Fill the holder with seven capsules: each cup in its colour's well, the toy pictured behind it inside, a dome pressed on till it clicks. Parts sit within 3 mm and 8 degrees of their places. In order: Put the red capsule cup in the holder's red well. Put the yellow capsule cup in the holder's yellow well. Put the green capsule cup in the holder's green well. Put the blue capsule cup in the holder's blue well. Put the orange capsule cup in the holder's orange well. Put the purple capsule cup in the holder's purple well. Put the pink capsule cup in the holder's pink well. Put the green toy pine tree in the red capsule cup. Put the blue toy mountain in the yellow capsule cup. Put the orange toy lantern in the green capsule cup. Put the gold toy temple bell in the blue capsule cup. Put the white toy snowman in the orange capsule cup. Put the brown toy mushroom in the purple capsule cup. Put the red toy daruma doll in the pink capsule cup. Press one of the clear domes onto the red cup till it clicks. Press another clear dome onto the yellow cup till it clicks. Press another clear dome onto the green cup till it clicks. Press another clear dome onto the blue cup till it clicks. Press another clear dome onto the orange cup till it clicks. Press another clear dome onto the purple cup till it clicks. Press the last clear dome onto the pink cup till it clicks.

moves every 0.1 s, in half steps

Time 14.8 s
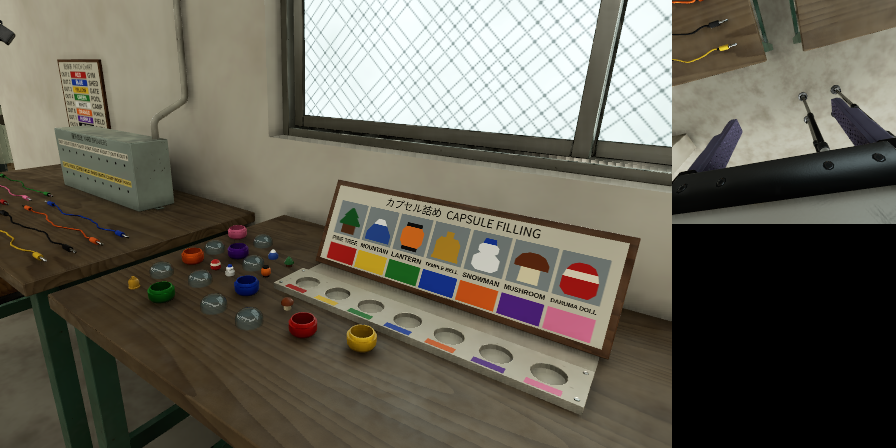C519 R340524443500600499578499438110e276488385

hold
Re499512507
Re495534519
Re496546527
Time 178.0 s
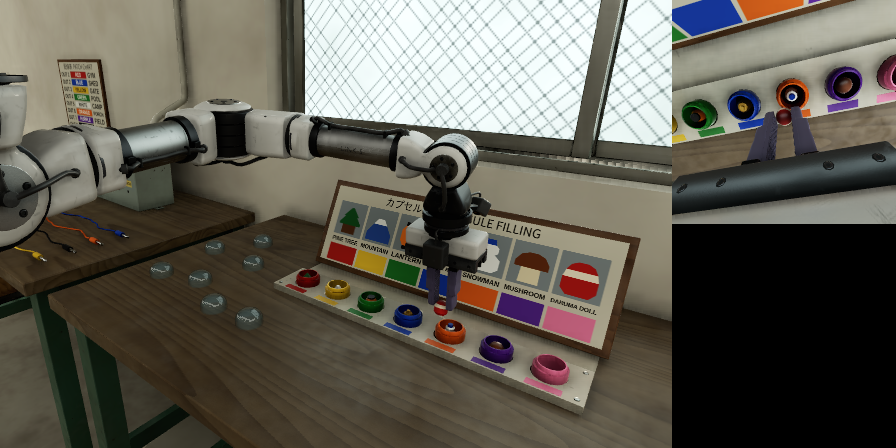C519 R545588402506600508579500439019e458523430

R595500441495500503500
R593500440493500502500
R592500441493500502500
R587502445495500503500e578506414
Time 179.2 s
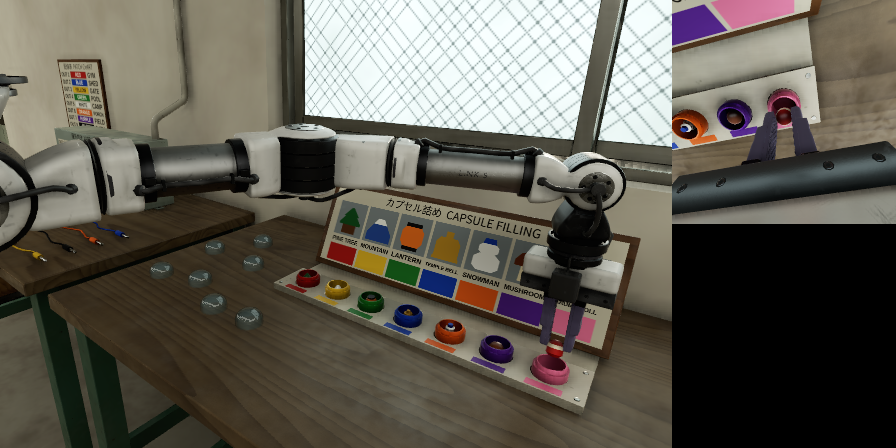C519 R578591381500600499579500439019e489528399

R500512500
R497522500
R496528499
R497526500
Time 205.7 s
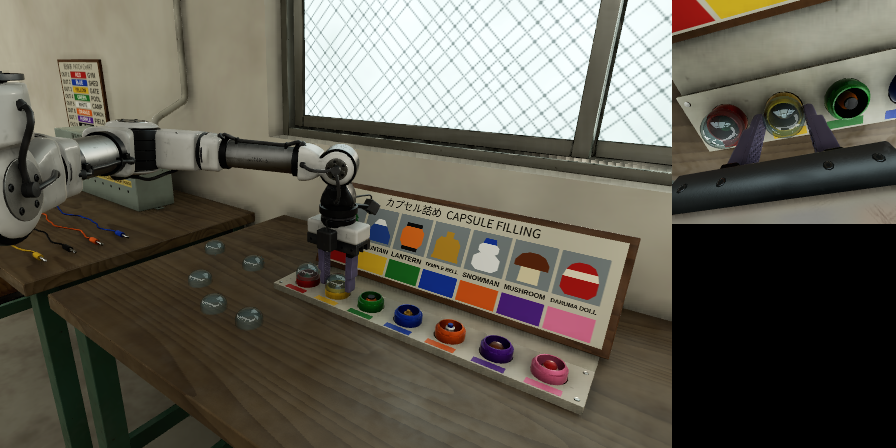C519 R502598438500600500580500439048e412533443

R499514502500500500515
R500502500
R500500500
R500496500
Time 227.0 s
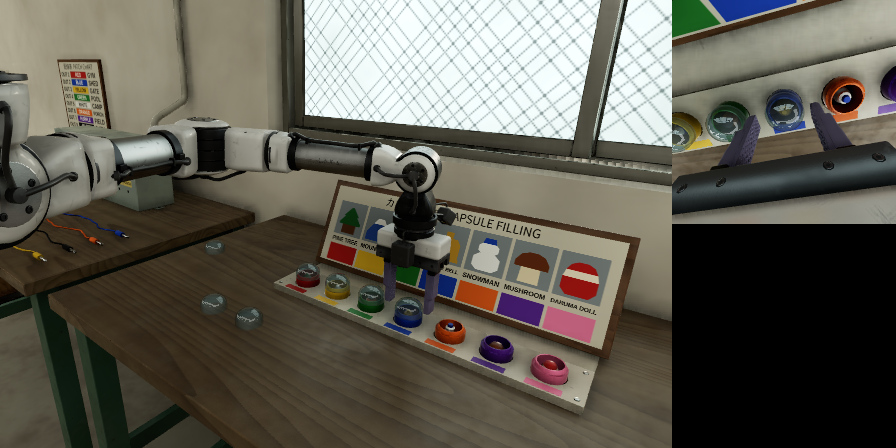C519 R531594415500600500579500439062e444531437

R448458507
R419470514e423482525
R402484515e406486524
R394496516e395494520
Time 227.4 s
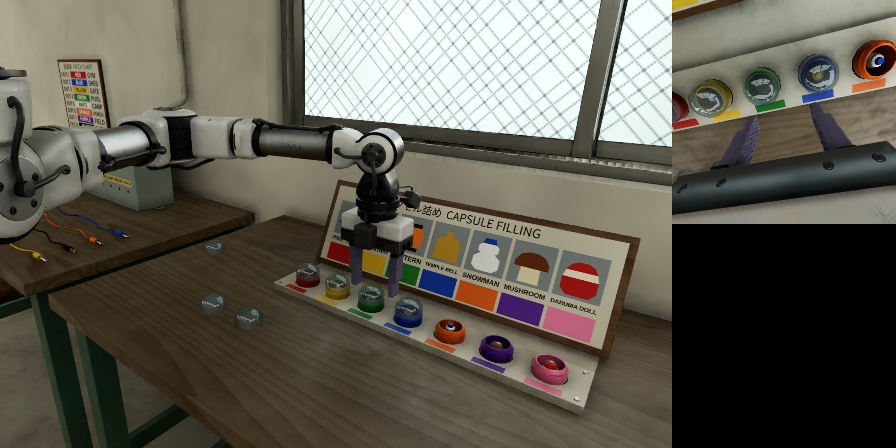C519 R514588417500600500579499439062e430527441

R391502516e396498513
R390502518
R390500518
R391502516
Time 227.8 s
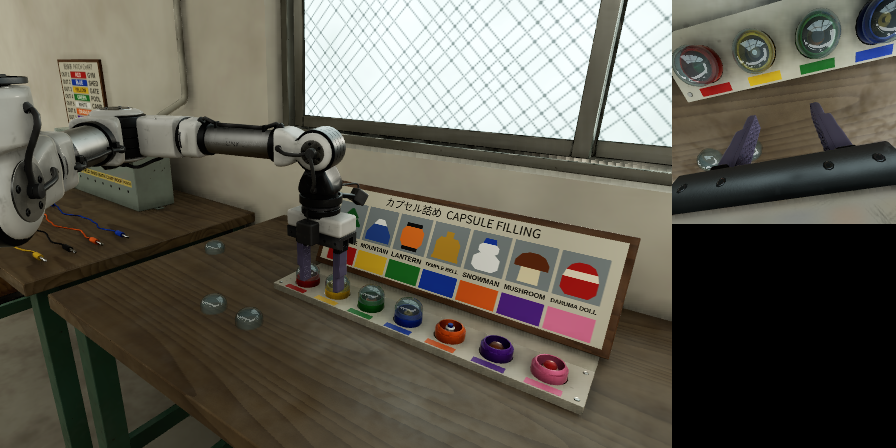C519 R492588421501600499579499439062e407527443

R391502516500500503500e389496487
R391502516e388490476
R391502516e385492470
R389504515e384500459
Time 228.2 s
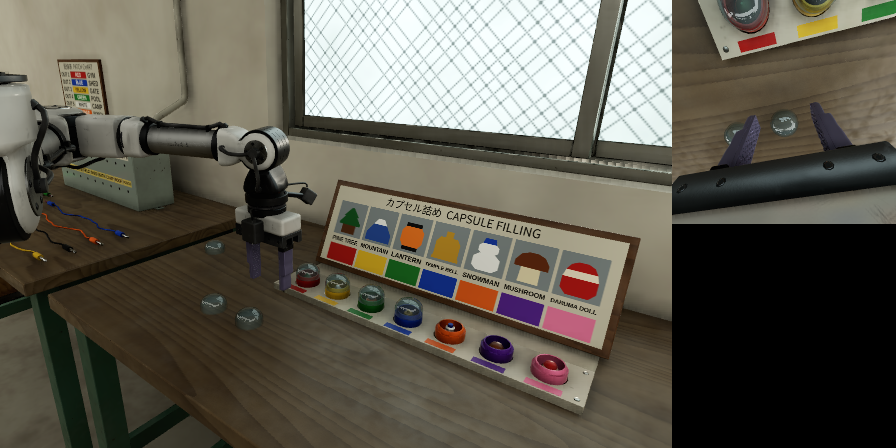C519 R469588424500600500579500439062e383527438

R392498518e387496451
R400504514e403502449
R413502514e415498449
R433514510e435504457
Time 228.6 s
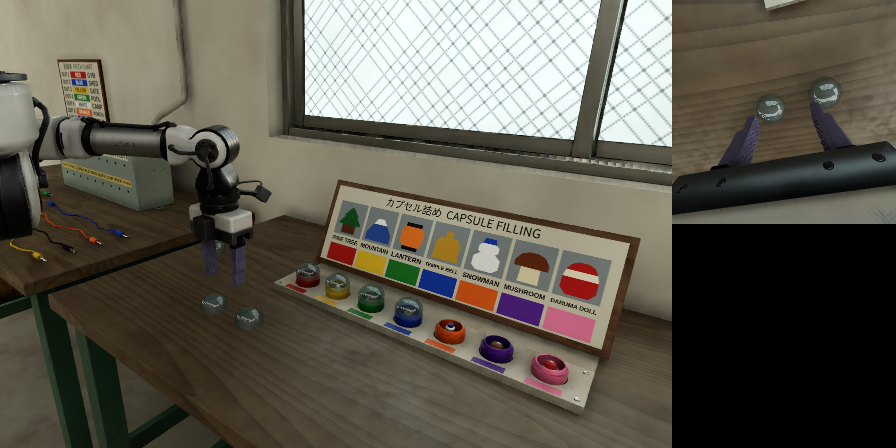C519 R450589427500600500579499439062e361527428

R452514508
R476510504
hold
R500502500
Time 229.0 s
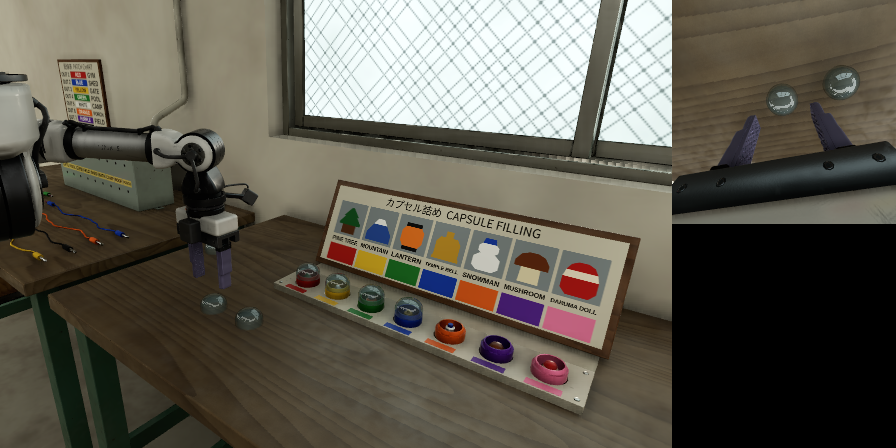C519 R445591427500600499579499439062e355527423

hold
R500504500
R499518502
R499536502
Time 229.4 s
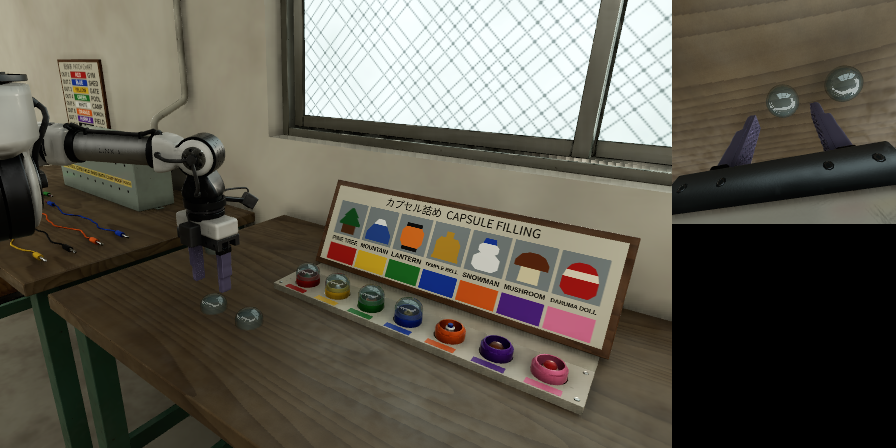C519 R445593427500600500579500439062e355528423

R500550503
R500552503
R499542502
R499528502
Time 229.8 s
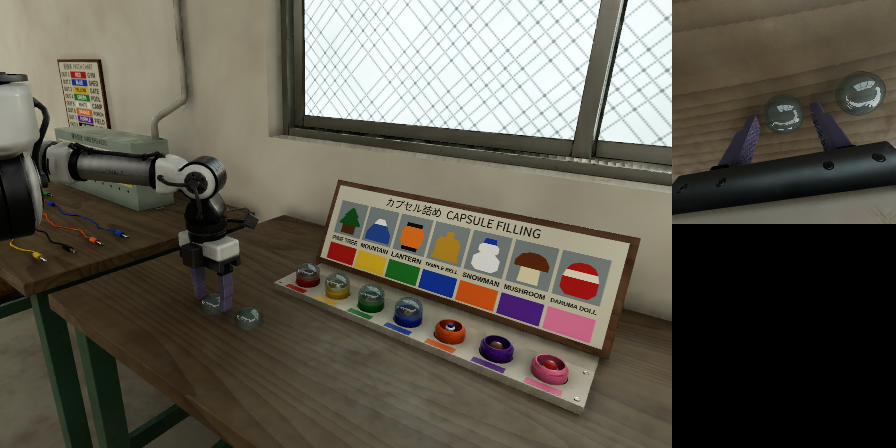C519 R445603428500600499579500439062e355534423

R500514500
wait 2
R500500500
R500500500500500500479
hold
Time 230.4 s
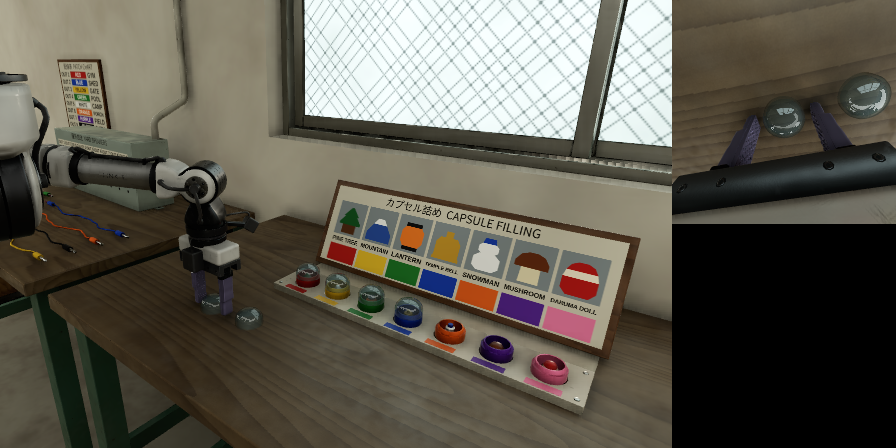C519 R445604428500600499579500439062e355535423

hold
hold
hold
hold
R500498500
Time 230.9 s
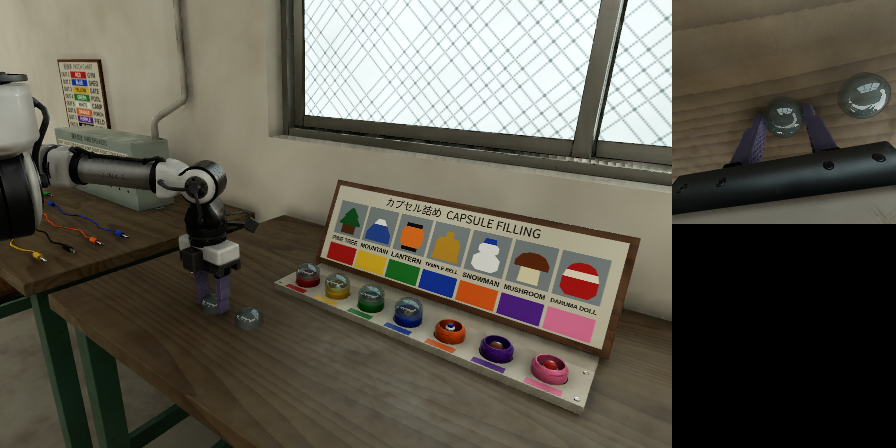C519 R445604428500600499579500439044e355535423

R500482500
R503462500e505472504
R513442497
R528434492
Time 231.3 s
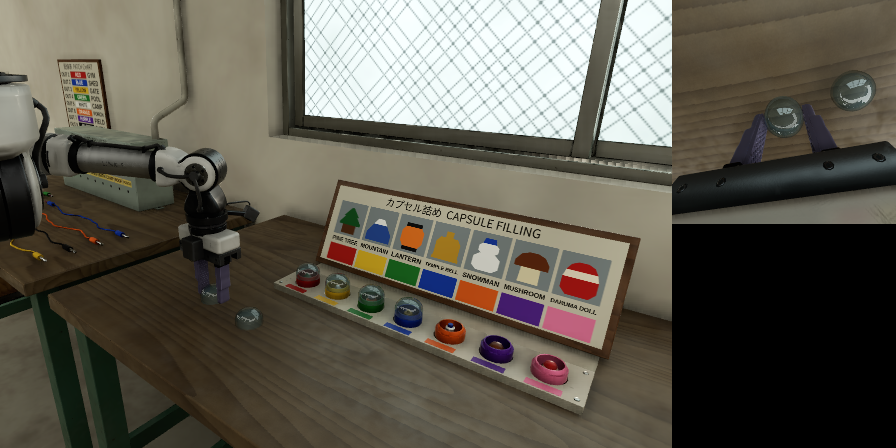C519 R446597428500600500579500439044e356530424

R558442486
R587458479
R604478474
R608492475e619492554
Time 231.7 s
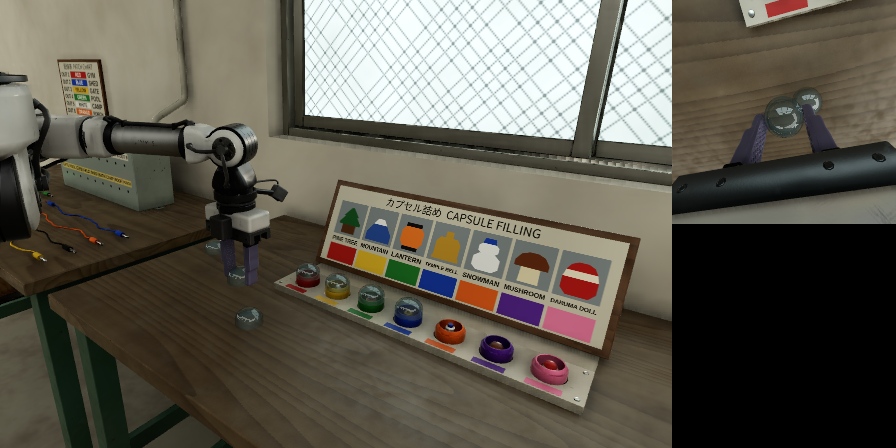C519 R462588424500600500579500439044e372527434

R608498475e621496545
R608500472e619500535
R608502472e622502525
R607502474e615502517
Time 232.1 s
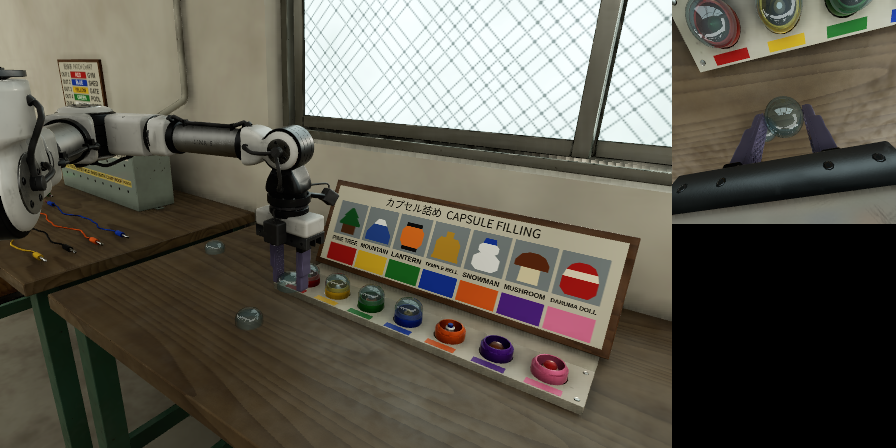C519 R484588418499600499579500439044e397526442

R608498475e615498509
R608498472
R608498472
R610498474
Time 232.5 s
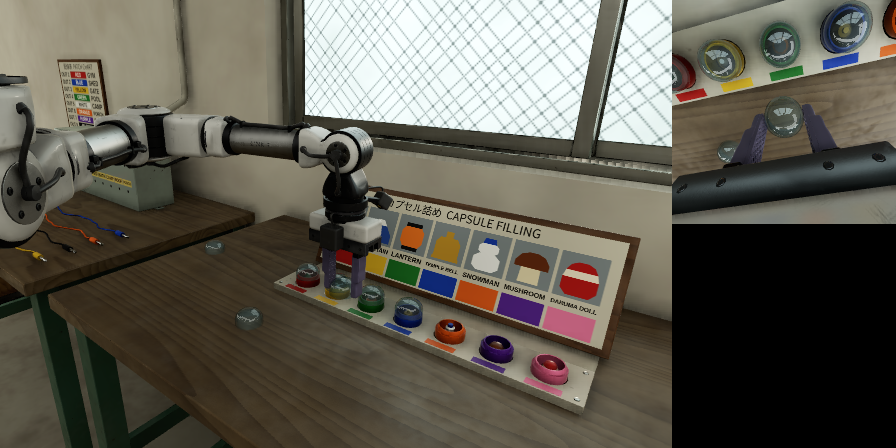C519 R506588413499600500579501439044e422527442

R608500475e607500479
R607500474e605496473
R607500474e599498467
R607502474e600504460
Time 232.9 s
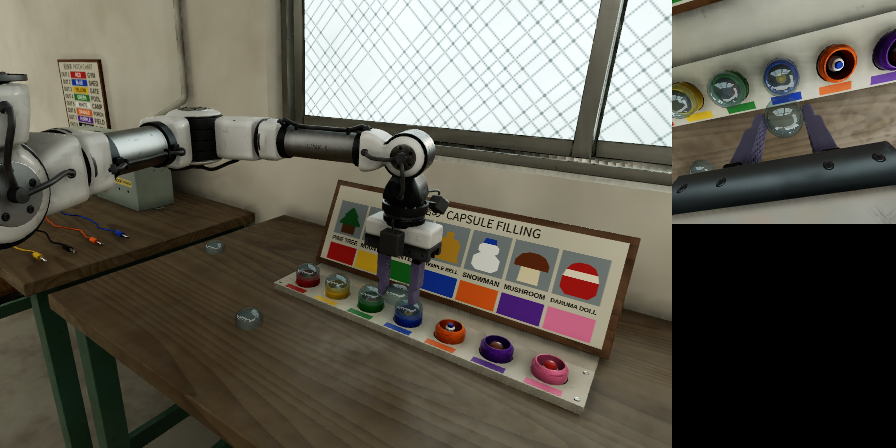C519 R529588408499600500579501439044e444527437

R596510478e587510460
R582520482e572512463
R556530489e550514471
R533534494e527516486
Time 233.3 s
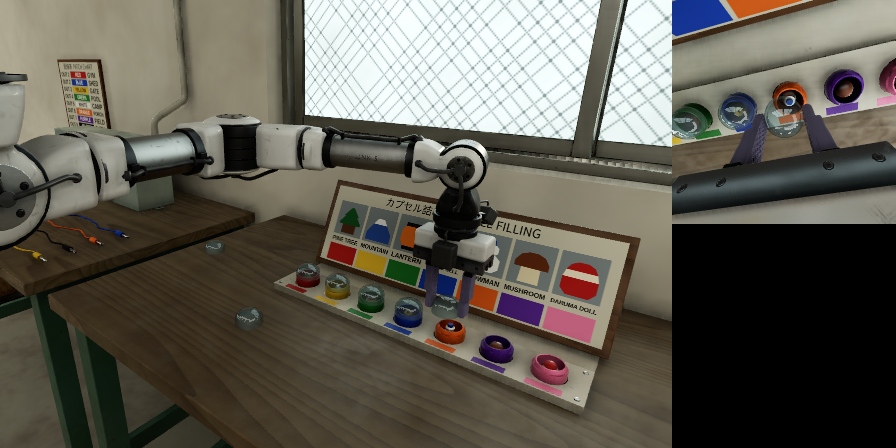C519 R545592404498600500579501439044e460529429

R514522499
hold
hold
R499500502
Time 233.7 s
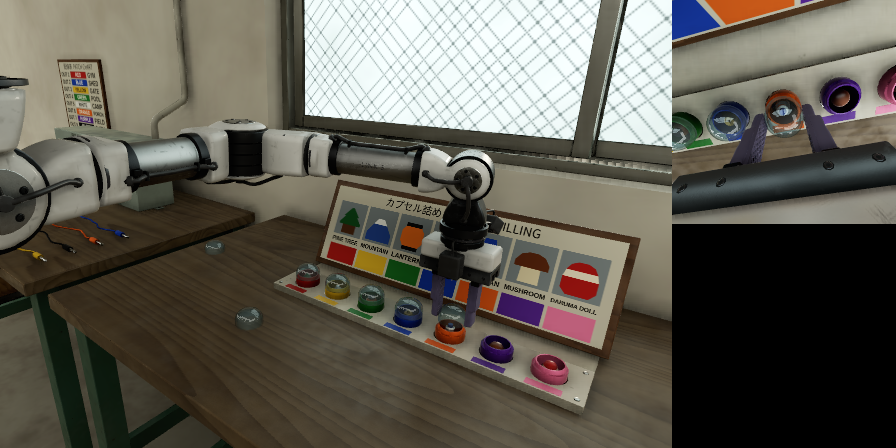C519 R547594403499600500579501439044e461530428

hold
hold
R499500502
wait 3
R498502499
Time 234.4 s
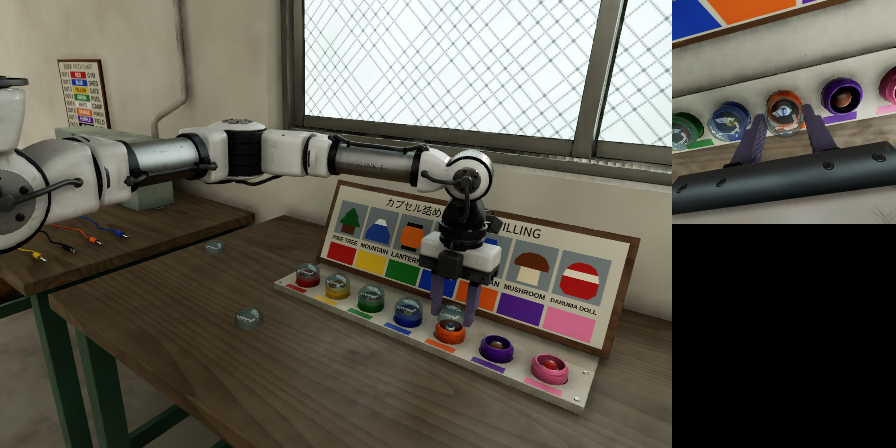C519 R547594404499600500579501439044e461530428

R498504499
R498506499
R498506499
R500506500
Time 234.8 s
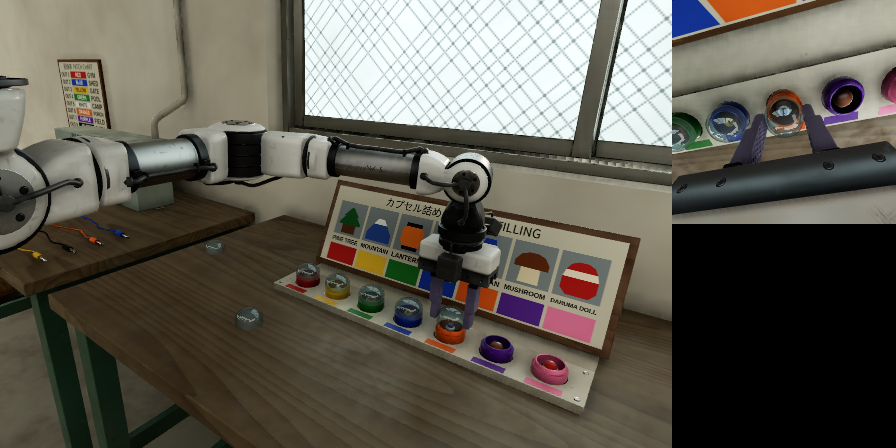C519 R547595403499600500579501439044e461531428

R500506500
R500508500
R500508500
R500506500
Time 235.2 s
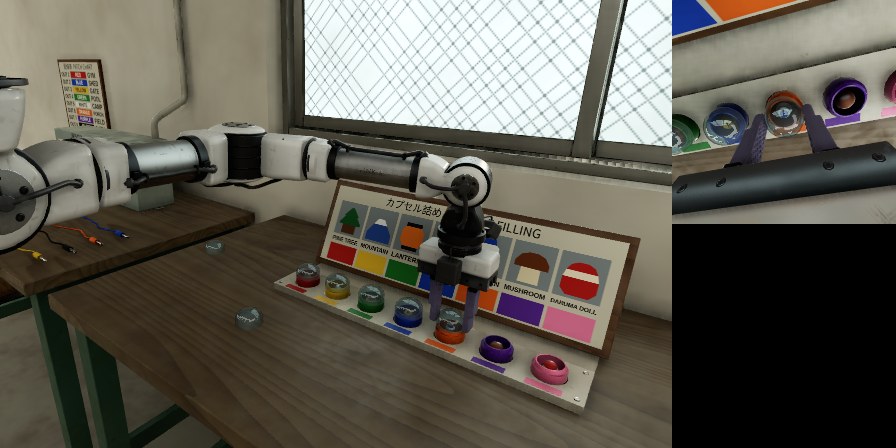C519 R547597403499600500579501439044e461532428

R500508500
hold
R500502500500500500505
hold
hold
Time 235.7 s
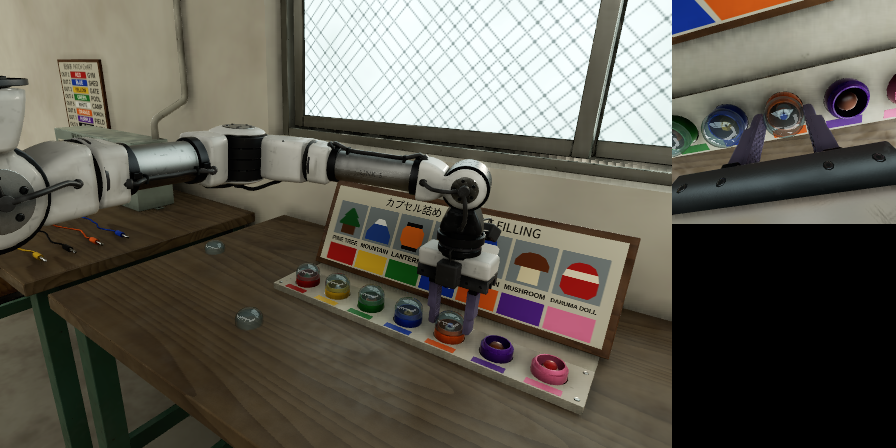C519 R547598403499600500579501439047e461532428

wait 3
R500500500500500500490
hold
R500504500
R500510500
R500514500
R502520501
R502526501500500500500
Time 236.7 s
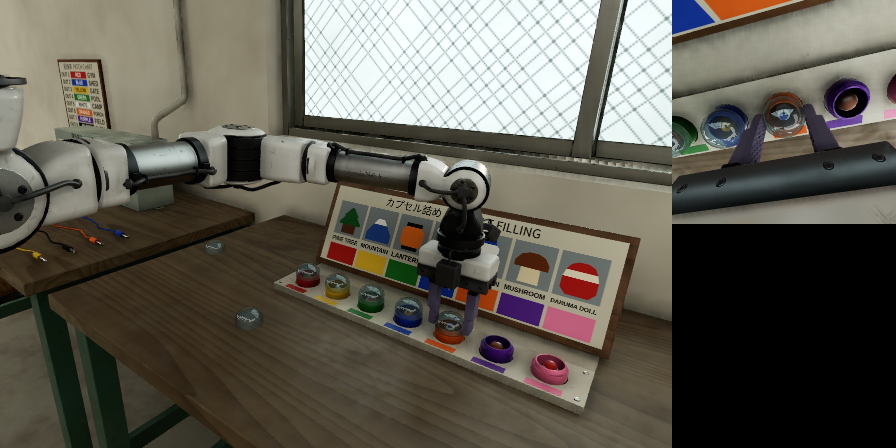C519 R547598403499600500579501439047e461533428

R500530500
R500532500
hold
hold
R499518502499500502515
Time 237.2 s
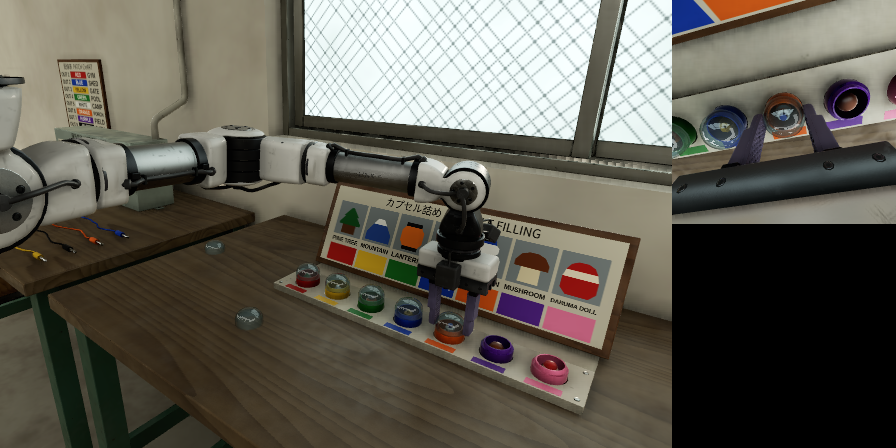C519 R547598403500600501579500439047e461533428

R499504502
R499502502
R500494500
R498476499e496482502
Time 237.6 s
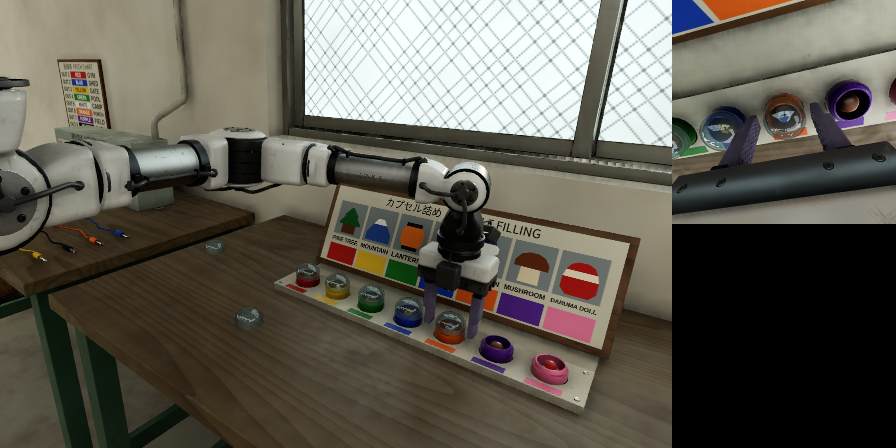C519 R547598403499600500579501439062e461533428

R496462502e497472503
R478458518e477472515
R454462534e453482529
R433470554e427484538
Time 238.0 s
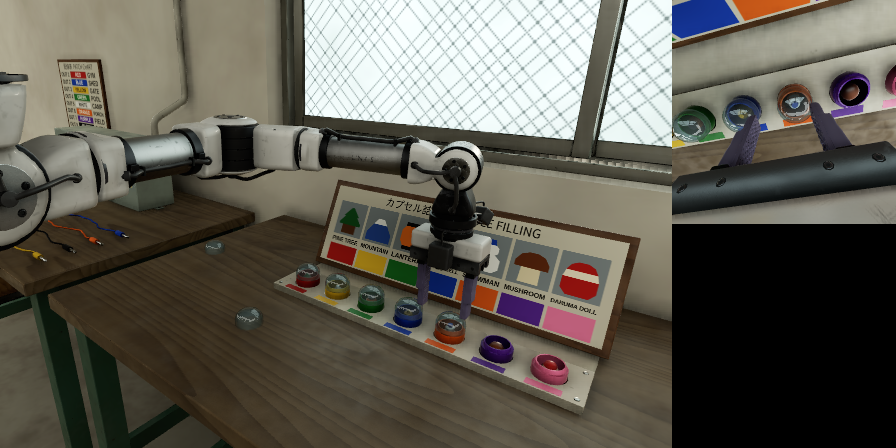C519 R542590407499600500579501439062e456528431

R417488564e410494543
R410498571e403496539
R410498571e402498534
R409502570e406500526
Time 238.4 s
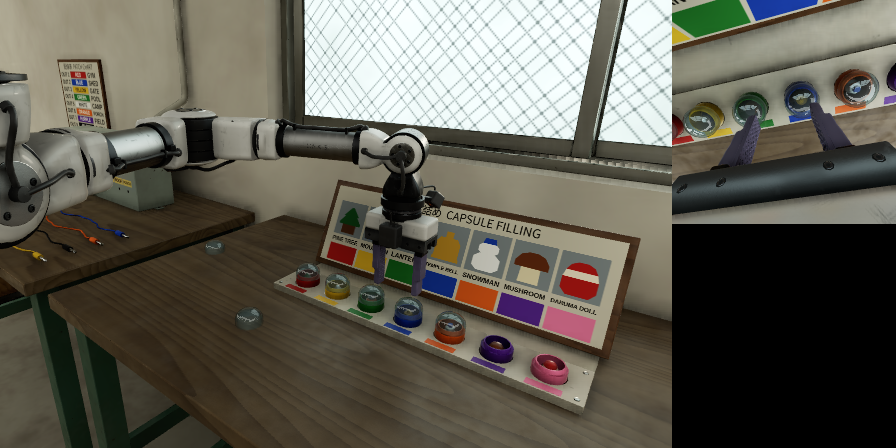C519 R525589420500600500579500439062e436527439

R410500571e405498521
R409502570e405500515
R410500571e401498510
R410500569e408500505
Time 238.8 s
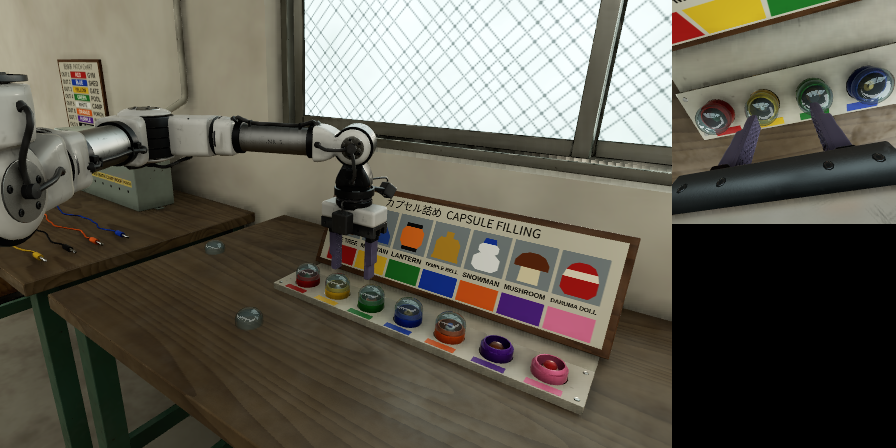C519 R506588435500600500579500439062e416527443

R410500569e410498499
R410500571e411498495
R410502571e420500491
R410500571e418498487
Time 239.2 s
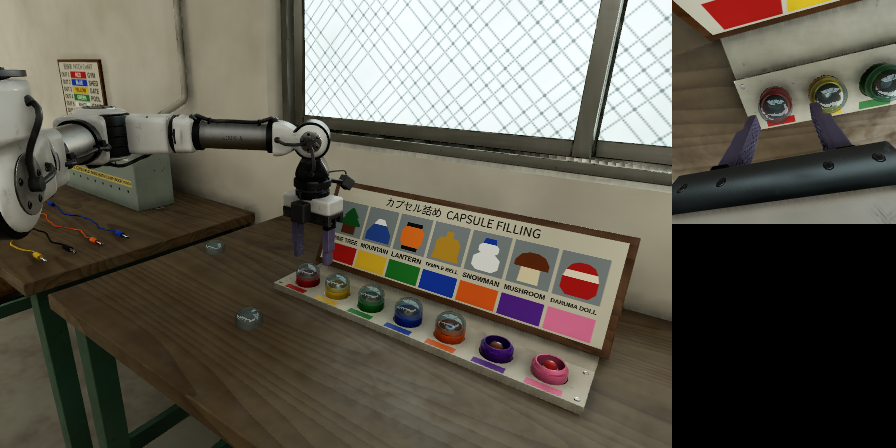C519 R487589449500600499579500439062e398527442

R409500570502500501500e423496483
R409500570e431498483
R410500569e436504481
R412496570e440496479
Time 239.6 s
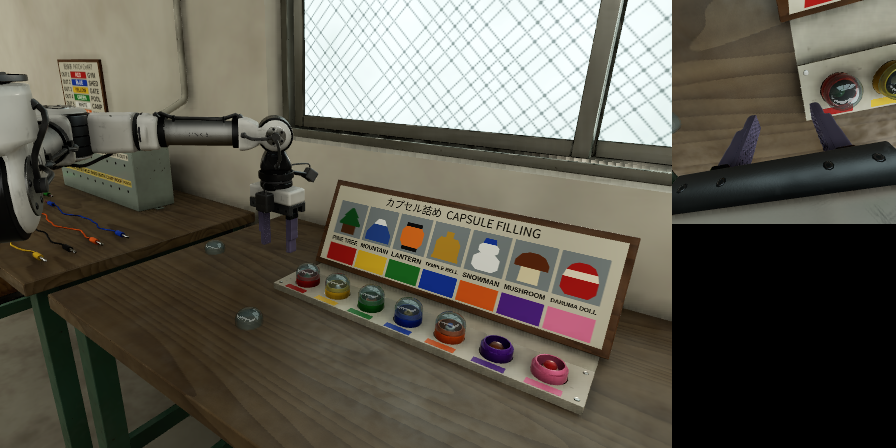C519 R469588464500600500579500439062e382527438

R409502570e447498480
R410500571e448502478
R410500571e458502481
R409502570e461502481
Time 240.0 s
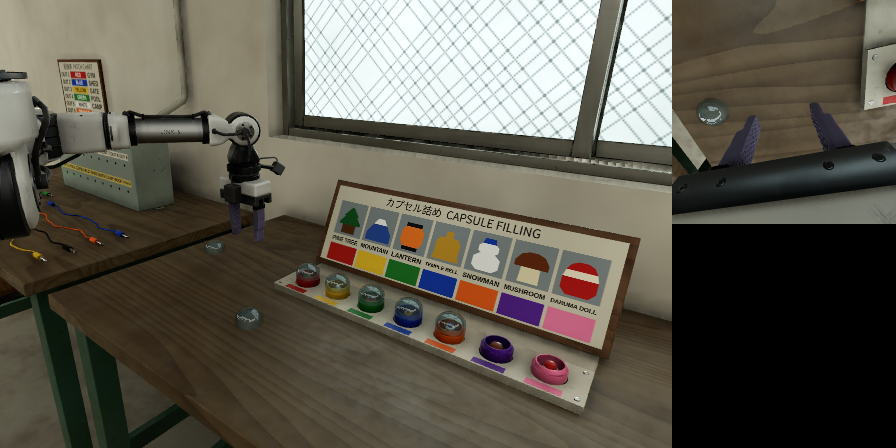C519 R450588478500600499579500439062e372527434

R410500569e467500483
R418502562e476502488
R429506555e484502492
R447514542e490508497
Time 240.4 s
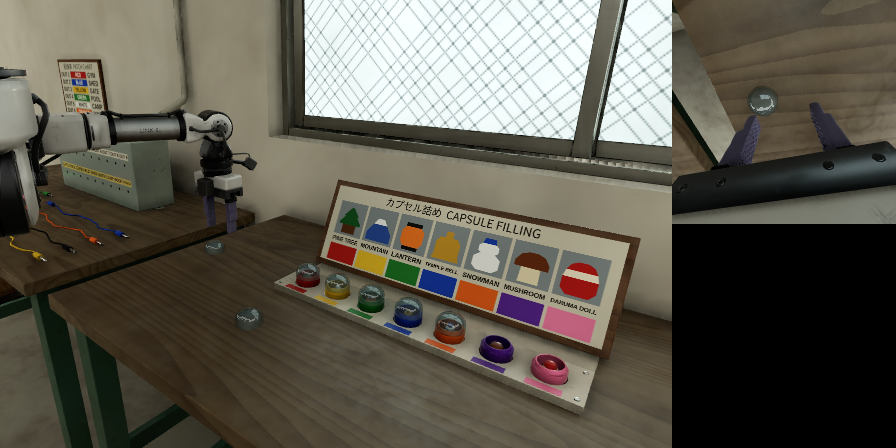C519 R433589491500600499579500439062e366527431

R463516529e494506498
R483514514
R493504505
hold
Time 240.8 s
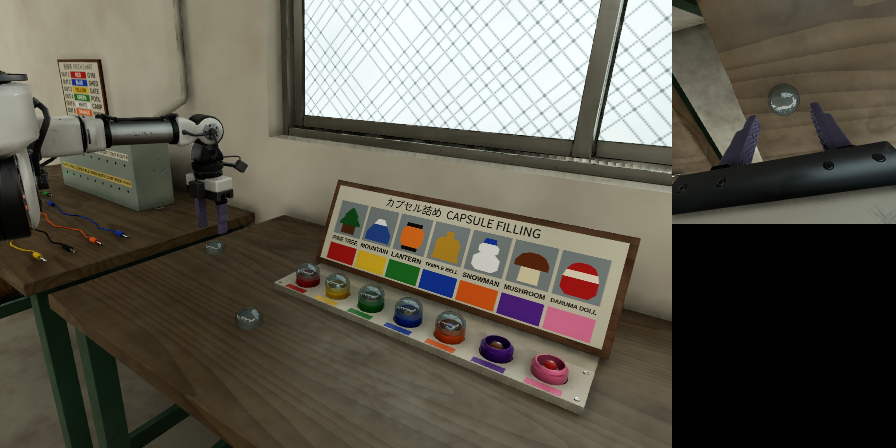C519 R428592495500600500579500439062e365528431

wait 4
R503500500
hold
hold
hold
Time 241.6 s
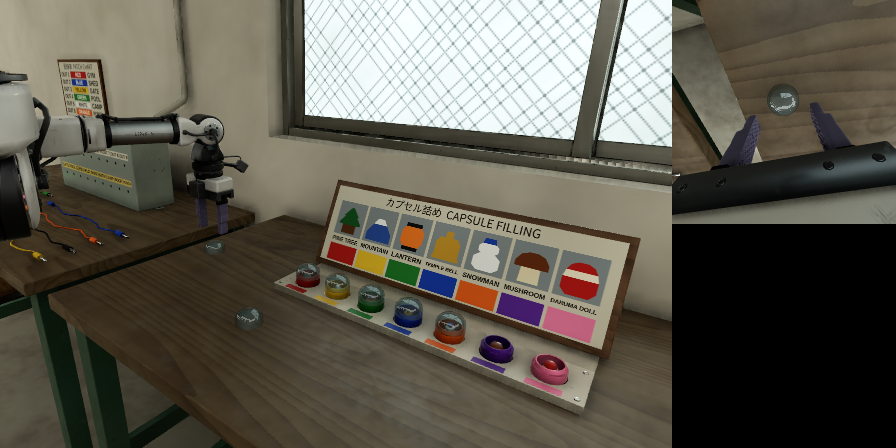C519 R429592495500600500579500439062e366528431

R500518500
R500538503
R500552503
R502552501
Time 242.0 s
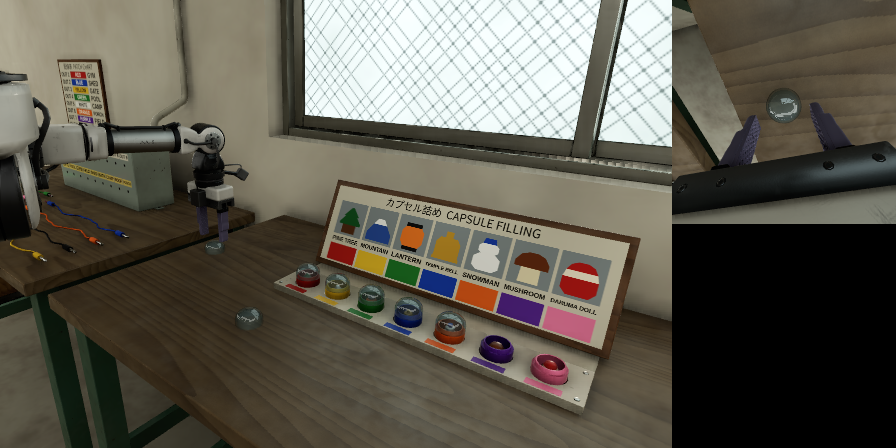C519 R429598495500600499579500439062e366532431

R502542501
R500528500
R500514500
R500506500
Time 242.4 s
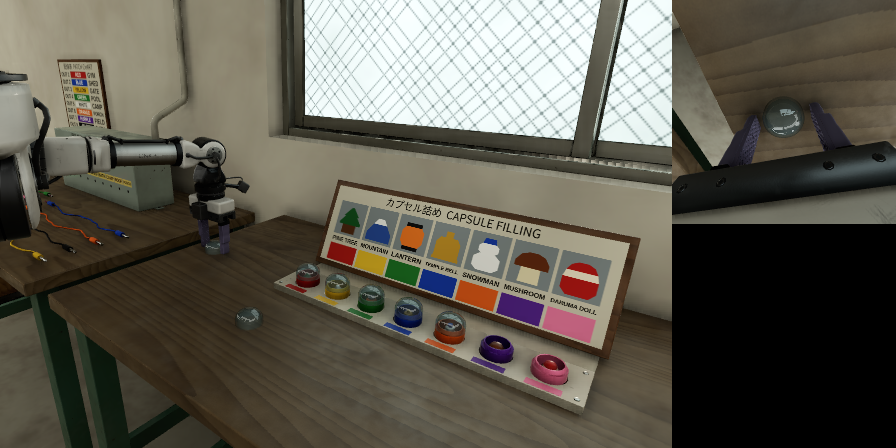C519 R429604495500600500579500439062e367536431

R500500500
hold
R500500500500500500480
R500500500e500494500
Re500494500
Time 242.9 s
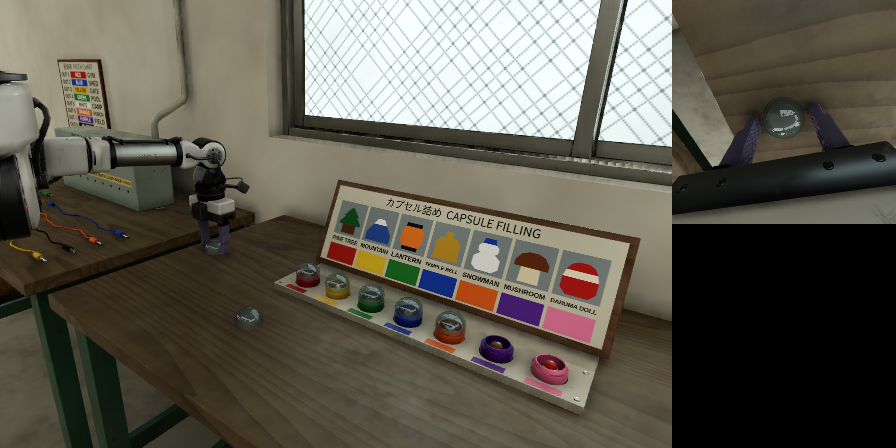C519 R429605495500600500579500439053e367536431

hold
hold
hold
R500496500
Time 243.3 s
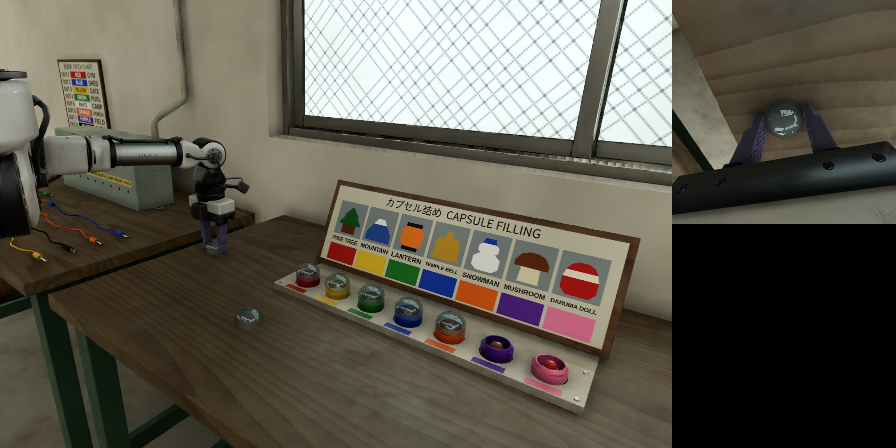C519 R429605495500600500579500439044e367535431

R500480500500500500497
R501460498
R512440492
R525432479e503460505
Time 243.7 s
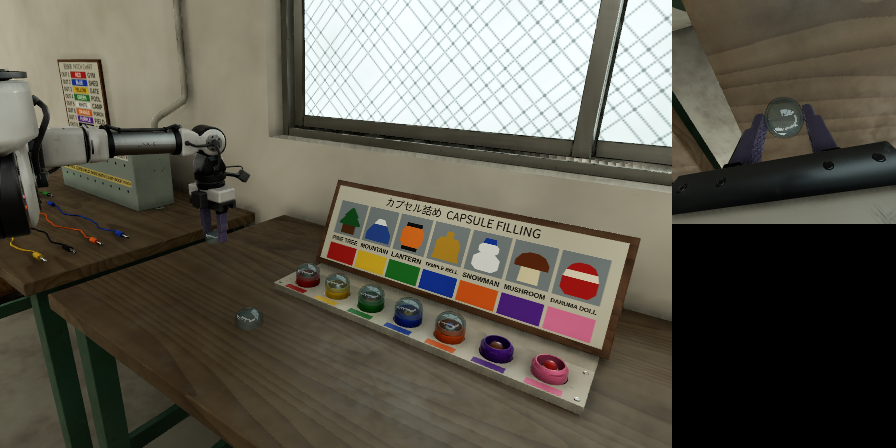C519 R430595494500600500579500439044e366532431

R550440461e509464508
R573458443499502502497e516476508
R589478433e525486513
R591494430e533494517
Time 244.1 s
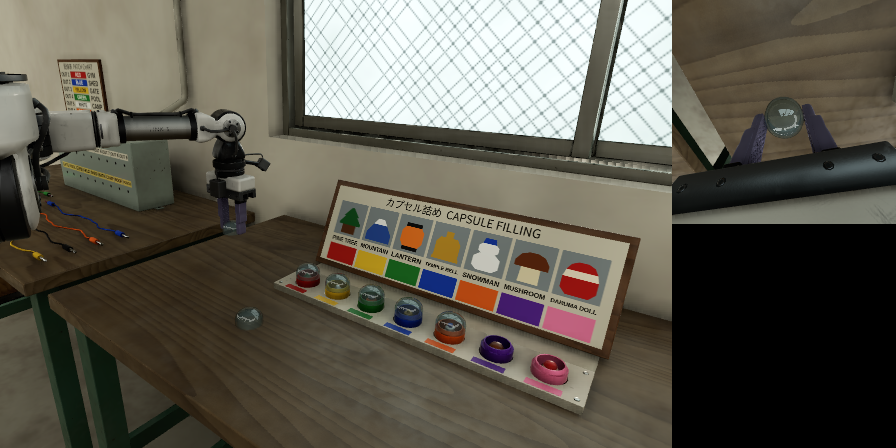C519 R445588483499600500579501438044e369526433

R591500430e537498518
R591500430498500499500e543504520
R592500428e546504520
R592500428e553498520
